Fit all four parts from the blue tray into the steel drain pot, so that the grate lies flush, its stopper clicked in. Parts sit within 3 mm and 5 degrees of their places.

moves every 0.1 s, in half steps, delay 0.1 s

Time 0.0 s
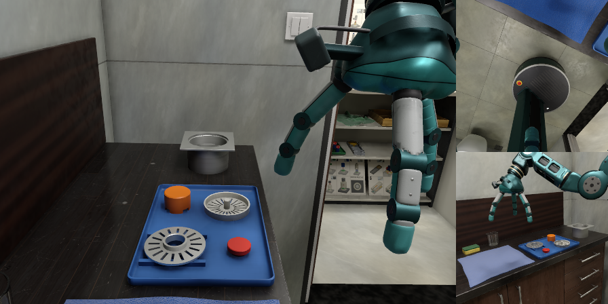C522 R533538327493600494507507600148t500416653i573542653m427542653e588513379

hold
R498506512498504502500t500506500i495497500m505497500
R495514533497510505500t500512500i490494500m510494500
R492524560495518509500t500511500i490494500m510494500
R487532581492526511500t500509500i491495500m509495500
R485540594490532514500t500506500i491495500m509495500
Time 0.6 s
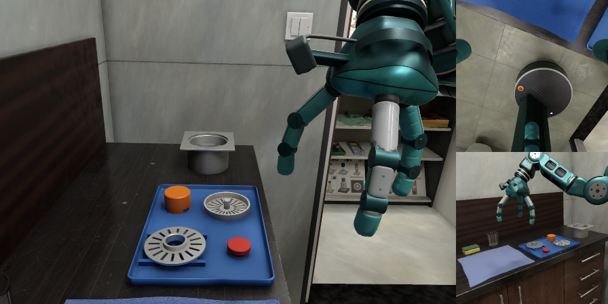C522 R531542335487599492516510598128t500428653i562536653m438536653e590518383

R485540596490532514500t500505500i491495500m509495500
R485540596490532516500t500505500i491495500m509495500
R483540596490534516500t500507500i491495500m509495500
R483542596492534515500t500508500i491495500m509495500
R485542596492532515500t500508500i490494500m510494500
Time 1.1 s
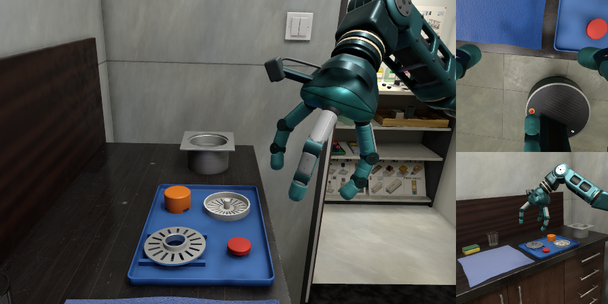C522 R527552360472595489542523588101t500438653i549528653m451528653e605530399

R485542596490532516500t500508500i490494500m510494500
R485542596490532516500t500508500i496498500m504498500
R485542596490534516500t500508500i496498500m504498500
R485542596492534515500t500509500
R485544594492532515500t500502499i494497499m506497499
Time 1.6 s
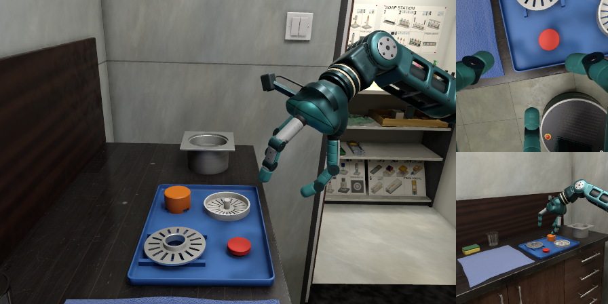C522 R522563385456589491561537570078t500450653i540523653m460523653e620536408

R483544592490532516500t500511498i483490496m517490496
R484544590490532514500t500501500i499499500m501499500
R486544587492532513500t500502501i504502501m496502501
R488538575494526511500t500499501
R491530558495520509500
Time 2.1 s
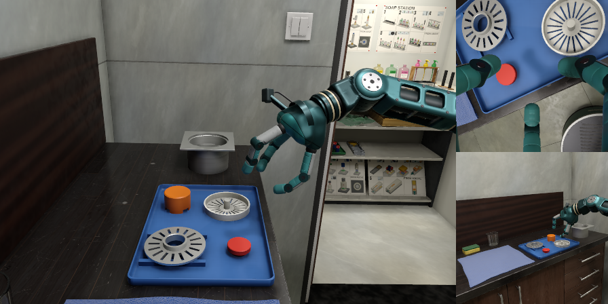C522 R518574409444583499573550547066t500456653i535520652m465520652e629538412

R494518535497512507500i502501500m498501500
R498510514
R498502502500502502500
hold
hold
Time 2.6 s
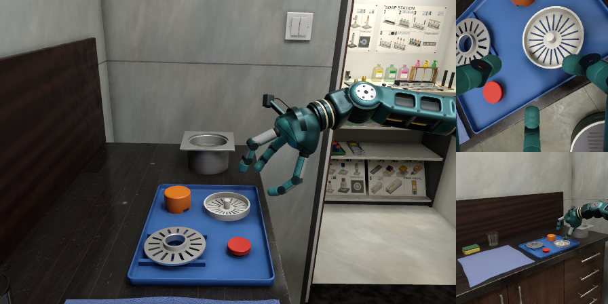C522 R517577415440580501574554540070t500457653i537522653m463522653e630538412

hold
B505500500
B517500500
B533500500
B546500500
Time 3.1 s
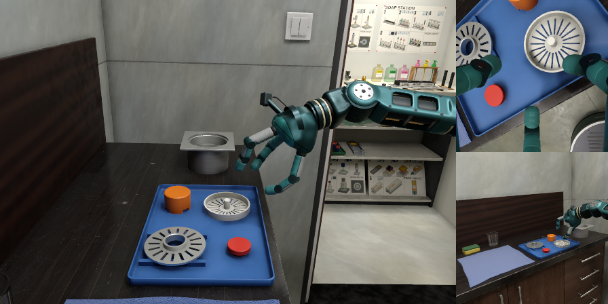C522 R514576416440580501573555541070t500457653i537522653m463522653e627538413

B555500499
R490506504500500498500 B556500499
B551500499
B540500500
B524500500
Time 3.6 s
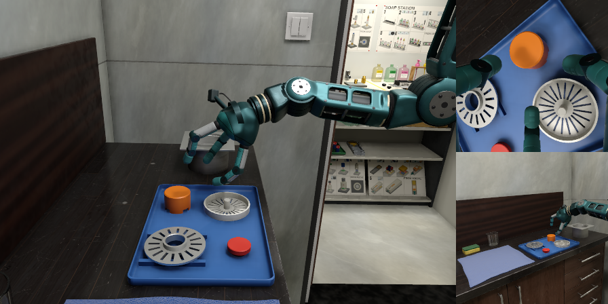C522 R487578427441581501574554540070t500457653i537522653m463522653e603538423

hold
hold
hold
hold
hold
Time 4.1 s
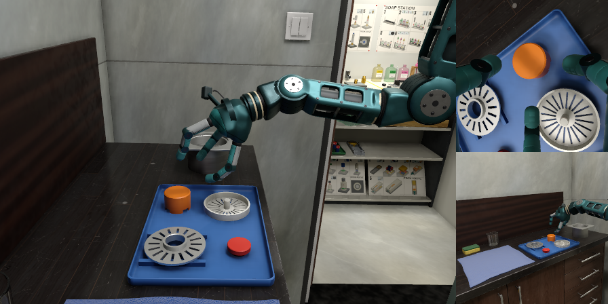C522 R485577428440580502574554540070t500457653i537522653m463522653e597538425

hold
hold
hold
hold
R495502497500500490500
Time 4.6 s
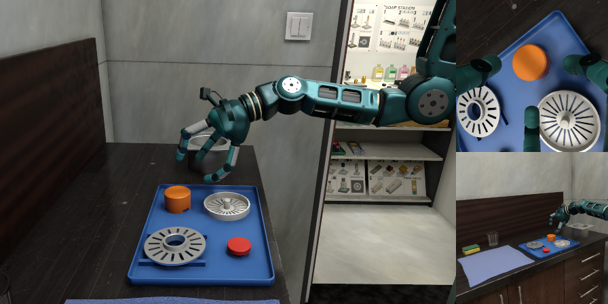C522 R485577428441580501574554540070t500457653i537522653m463522653e597538425

R485510496501500480500
R475514496499500470500
R473516496498500464500
R473516496500500460500
R477516494500498460500
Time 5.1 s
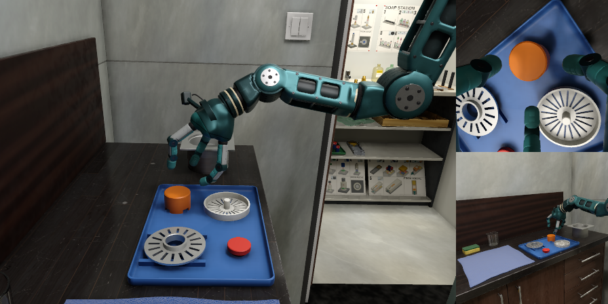C522 R480581427460592501584536540070t500457653i537522653m463522653e586536426

R479516493500498462500
R479518495500500464500
R481518497500500465500
R483520497499500472500
R487526496499500482500
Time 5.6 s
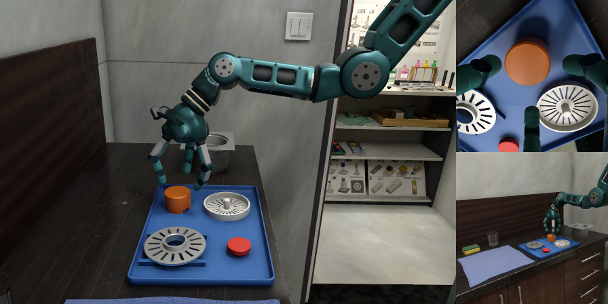C522 R476586426493600500591506541070t500457653i537522653m463522653e564527427

R489532498500500490500
R494530499
R496524499
R500514500
hold
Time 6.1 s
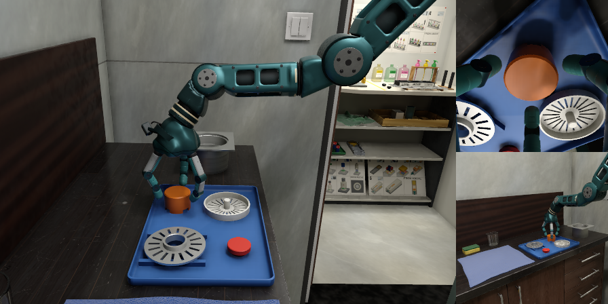C522 R474593425500600500591500541070t500457653i537522653m463522653e555521427

hold
R500500500
Rt500503500i497498500m503498500
Rt500506500i495497500m505497500
hold
Rt500506500i495497500m505497500
Rt500506500i495497500m505497500
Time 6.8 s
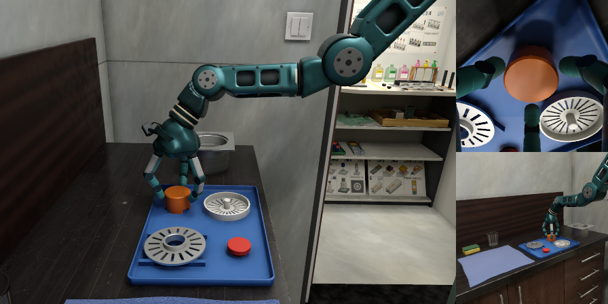C522 R474593425500600500591500541061t500462653i534519653m466519653e555521427

Rt500506500i495497500m505497500
Rt500500499i500500499m502499500
Rt500505498i494496498m506497498
Rt500510497i488493496m511494496
Rt500513496i484491494m515492494
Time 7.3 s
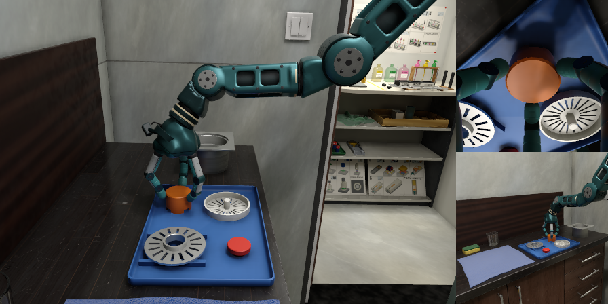C522 R474593425500600500591500541055t500465653i532518653m470517653e555521427

R500496500m514492495
R501480504i485491495
R502460510
R507438529
R512424549500502498500
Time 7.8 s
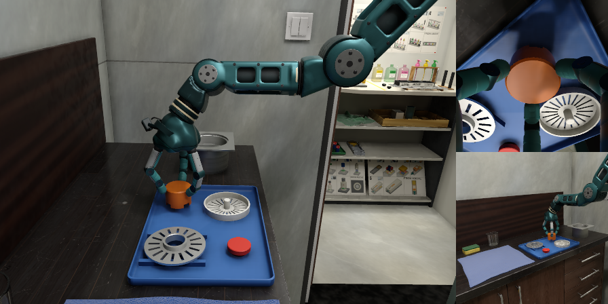C522 R474589426499600501591500541052t500466652i531518652m471517652e556522428

R517424570500508498500
R520434586500514500500
R522448596500520500500
R522458600500522498500
R523468604500522498500
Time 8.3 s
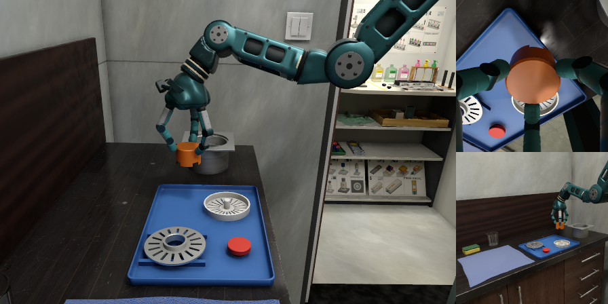C522 R479572445499600500595501532052t500466652i531518652m471517652e560523435

R524478608500520500500
R524488608500518500500
R523498604500516500500
R521510592500512500500
R518518576
